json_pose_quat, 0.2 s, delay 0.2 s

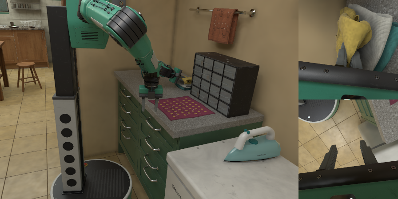R 345 -319 1010, 0 9 -100, 100 -4 -1, 51. L 694 291 976, 88 26 -39, -38 -10 -92, 7. Base. Camera 201 -1350 1485, 12 92 -38, 99 -12 5
{"right": {"position": [0.345, -0.319, 1.010], "rotation": [0.032, -0.719, -0.693, -0.029], "gripper": 0.051}, "left": {"position": [0.694, 0.291, 0.976], "rotation": [0.443, -0.666, 0.502, -0.328], "gripper": 0.007}, "base": [0.000, 0.000, 0.000]}

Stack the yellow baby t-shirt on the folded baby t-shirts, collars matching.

{"right": {"position": [0.345, -0.319, 1.011]}, "left": {"position": [0.700, 0.292, 0.990], "rotation": [0.434, -0.673, 0.503, -0.326], "gripper": 0.039}}
